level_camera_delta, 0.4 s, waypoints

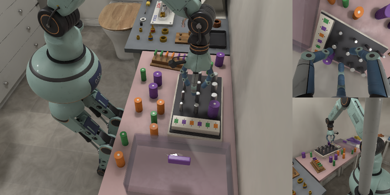R 134 656 644, -2 99 -12, 26 12 96, 48, tips 0 -32 146, 28 16 146, -28 16 146. Base. Camera 814, -5 74 67, 100 7 0

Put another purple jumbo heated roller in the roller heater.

R381548584510500499499t500500500i500500500m500500500
